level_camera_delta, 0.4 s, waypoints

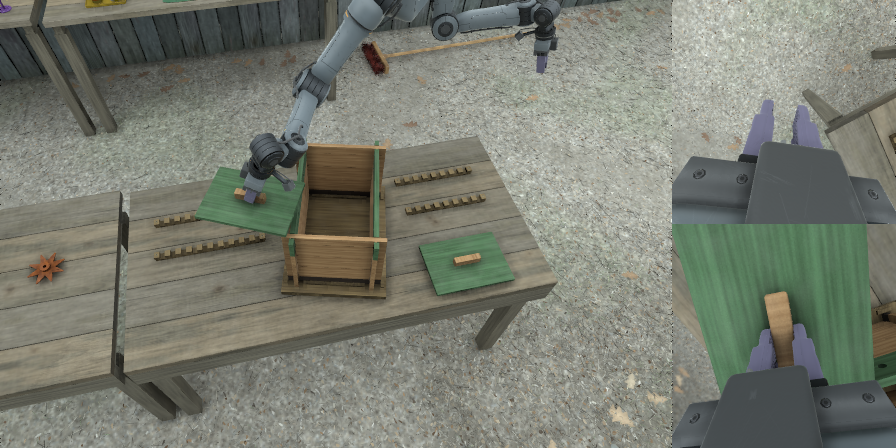R -239 1051 836, -33 94 8, 24 0 97, 22. L 782 1119 1506, 23 97 -12, -48 0 -88, 24. Base. Camera 1390, 0 82 57, 100 0 0

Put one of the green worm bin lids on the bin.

R500499500500500500479 L499500500500500500500 B562574580
